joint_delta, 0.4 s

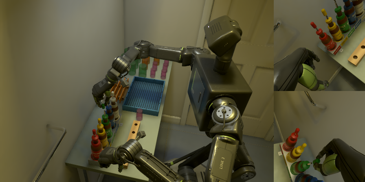R joints 87 23 -75 96 -119 81 -131, 539 -10 260, -1 -1 -100, 93 36 -1, 3, tips 15 33 125, 16 58 126, 7 45 64, -10 41 58, -21 41 53. L joints 62 67 -62 111 76 -59 8, 482 258 164, -1 0 -100, -83 56 1, 41, tips 15 -8 125, 15 -85 125, 6 -43 75, -10 -41 66, -21 -39 59. Torso joints 437. Base. Camera 410 800 1021, -3 -77 -64, -100 2 2

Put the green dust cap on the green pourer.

R496499499502493494505497t501509498i501492497m500500500r500500500l501500500 L500500500499501500499499t500500500i499500500m500500500r500500500l500500499 B500500500
